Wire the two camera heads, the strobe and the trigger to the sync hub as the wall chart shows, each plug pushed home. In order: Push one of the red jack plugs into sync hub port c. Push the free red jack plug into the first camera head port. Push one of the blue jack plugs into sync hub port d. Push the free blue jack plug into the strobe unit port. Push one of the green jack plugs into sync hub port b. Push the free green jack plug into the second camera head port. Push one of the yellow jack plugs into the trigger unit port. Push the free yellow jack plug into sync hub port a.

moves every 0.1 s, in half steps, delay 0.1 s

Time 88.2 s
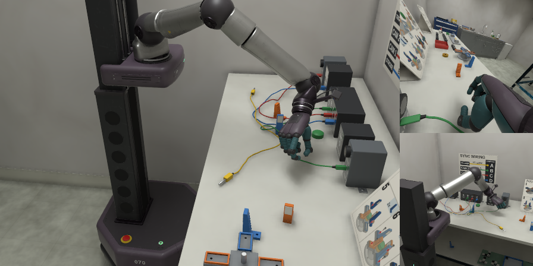C530 R568659484513592462427483433017t517525606i517569607m507544574r490540566l478539560e510564539

R447504508503550496500
R449502507502550495500
R449504507502548495500
R447504508502548495500
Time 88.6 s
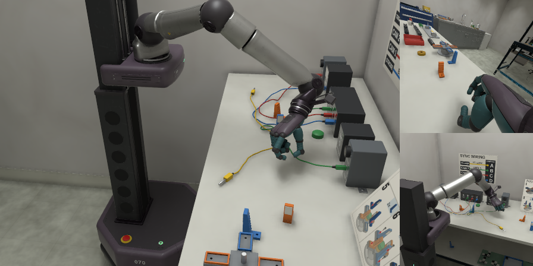C530 R560659485505592461411486457017t517525606i517569607m507544574r490540566l478539560e510567537

R447504508502548495500
R449504507502550495500
R449504507502550495500
R448504505500550496500
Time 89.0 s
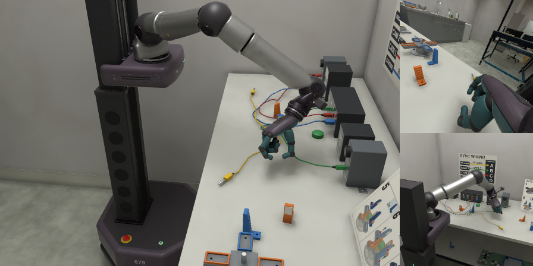C530 R551661486497592461402490483017t517525606i517569607m507544574r490540566l478539560e509569535

R447504506499548494500
R447504506499548494500
R444504505499550494500
R444506505499550494500
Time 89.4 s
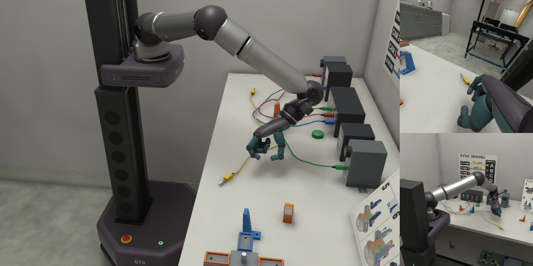C530 R542661487490592463401493511017t517525606i517569607m507544574r490540566l478539560e506571532

R442506506497550495500
R442508506497548495500
R438508504497548495500
R434510504498548496500
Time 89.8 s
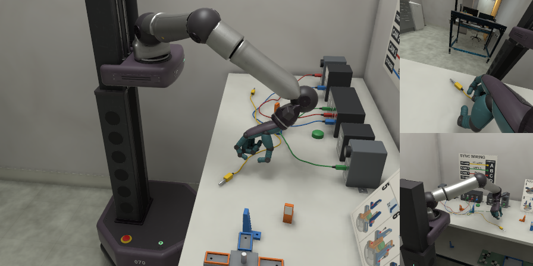C530 R532663488483592465408497538017t517525606i517569607m507544574r490540566l478539560e501571528

R433512502498548496500
R440512503498540496500
R453510501498530496500
R469506501499520498500
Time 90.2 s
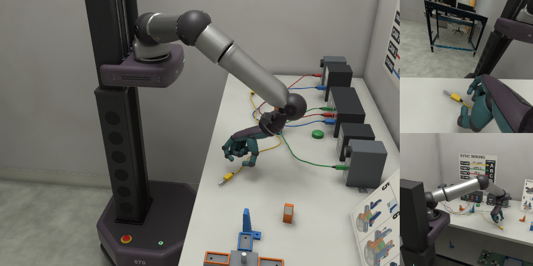C530 R522665488476592469420500560017t517525606i517569607m507544574r490540566l478539560e494572524

R480502502
hold
hold
hold
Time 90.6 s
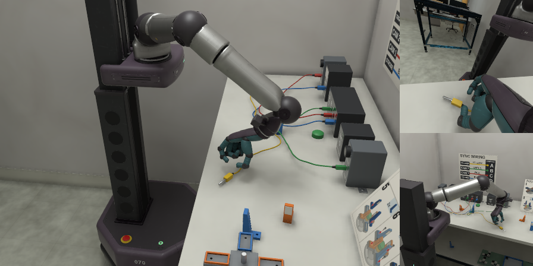C530 R519666488475592471424500565017t517525606i517569607m507544574r490540566l478539560e491572522

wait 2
R493510495498502501500
R485520490
R481532485
R483538486
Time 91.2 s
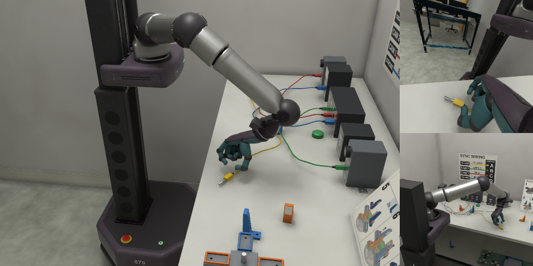C530 R517668487474592471425500566017t517525606i517569607m507544574r490540566l478539560e491573522

R488538491
R494534497t501505500i501495500
R497524499
R498514501
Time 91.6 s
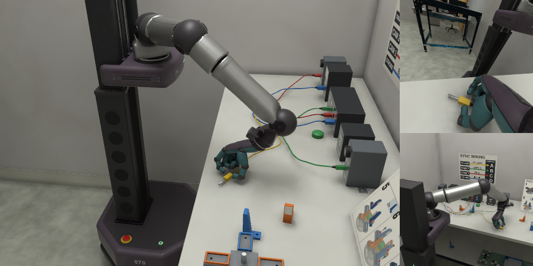C530 R516674485474592470425500566014t517527606i517566607m507544574r490540566l478539560e491577521

Rt500502500i500495500
hold
Rt499502500i500495500
Rt500503500i501495500
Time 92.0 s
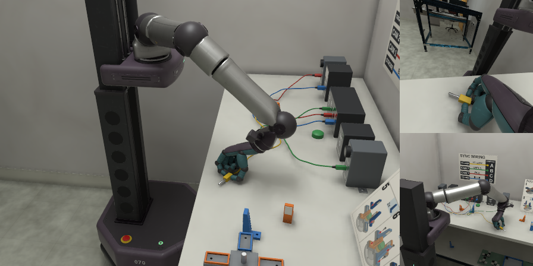C530 R516675485474592470425500566008t518530607i518561608m507544574r490540566l478539560e491579521

Rt500503500i501495500
R499498503t500499500i500499500
Rt501506496i501494496m500500499r500501498l501500499
Rt501513493i502489492m500500497r500500497l501500497
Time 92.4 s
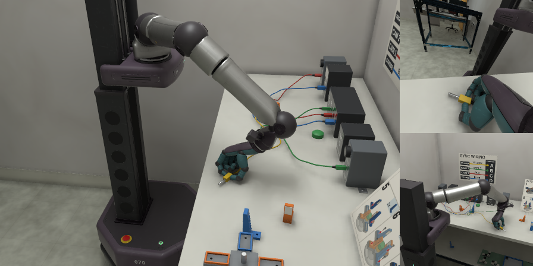C530 R516675485474592470425500566005t517531607i518558608m507544574r490540566l478539560e491579521

R498486501t502517491i503485490
R500462500499498498500m500500497r500500497
R502430495499488498500t502518491i504483490m500500497r500500497l501500497
R503404485500474500500m500500497
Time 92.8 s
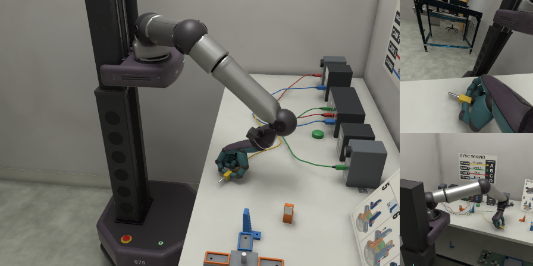C530 R516672485475592470424501565004t518533606i519558608m507544570r490540563l479539557e491577521

R507394471500464500500m500500497r500500497
R512400455500456500500t501517490i504483489m500500497r500501497l500500498
R520420439500454500500
R525442429498454501500m500500497r500501498l500501498
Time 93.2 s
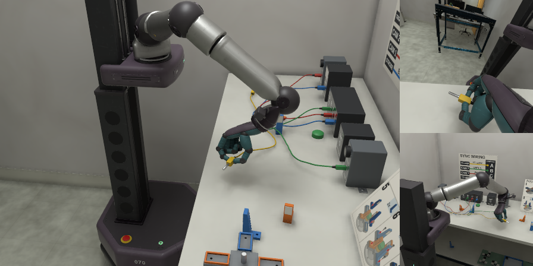C530 R518656479482592466413501549004t518533607i518558608m507544566r490540559l479539554e488565523

R539460433498454501500
R557474449498454501500m500501498r500501498
R572482473498452501500
R580490496498452501500i504483488m500501499l500501499
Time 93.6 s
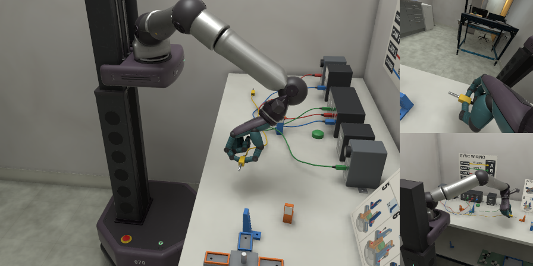C530 R525650469491592462403501524004t518533607i518558608m507544564r490541557l479540552e491563525

R580494514498452501500r499501499
R579496523500452500500
R576498532500452500500
R574500535499452498500
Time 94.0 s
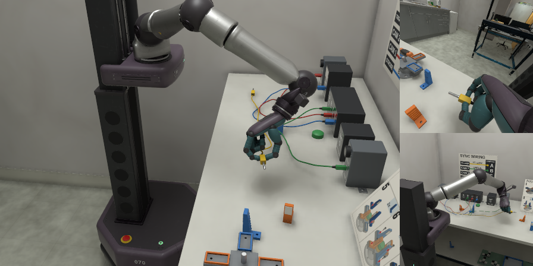C530 R539649470501592461400500497004t518533607i518558608m507545563r490542556l478541551e496563528

R571502539499452498500
R569502540499452498500
R570502542500452500500
R568502543500454500500
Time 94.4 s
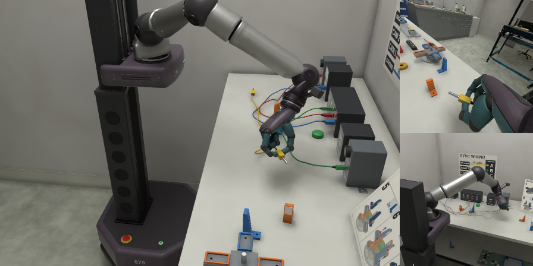C530 R552650476512592462405500470004t518533607i518558608m507545563r490542556l478541551e499560532

R568504545500452500500
R567504544500452500500
R568502545500452500500
R569502547500452500500
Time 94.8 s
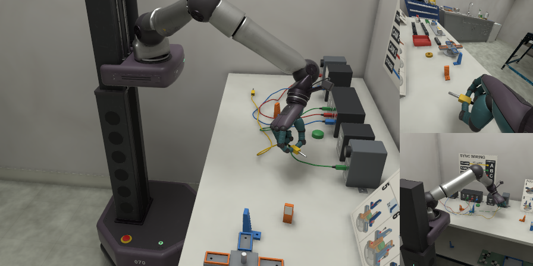C530 R564651483521592467416500445004t518533607i518558608m507545563r490542556l478541551e501558534

R570502549499454498500
R569502551499454498500
R569502556499452498500
R568500559500452500500
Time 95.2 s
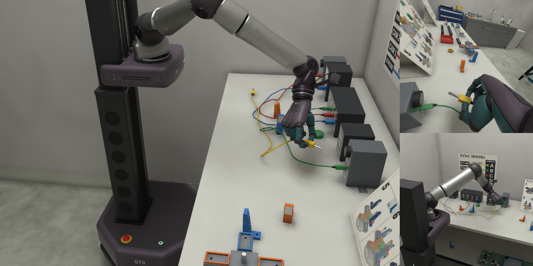C530 R576651491530592474434500425004t518533607i518558608m507545563r490542556l478541551e504556537

R565498565500452500500
R561496571500454500500
R544498576500456500500
R519500578500460500500
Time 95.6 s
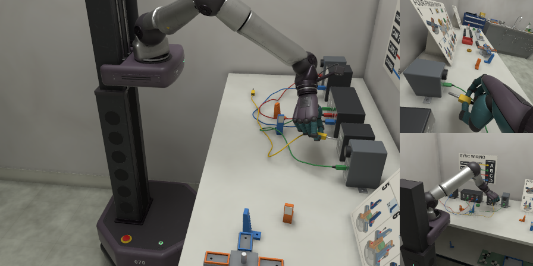C530 R587651502535592483457500410004t518533607i518558608m507545563r490542556l478541551e506555540

R504520571500462500500
R499554557499464498500
R503574539500470500500e511534487
R505576522502480499500e517546486
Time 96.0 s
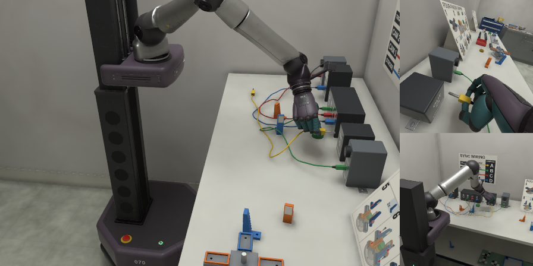C530 R589656514538592490477499403004t518533607i518558608m507545563r490542556l478541551e506552541

R505558509
R504536503
R501518502
hold
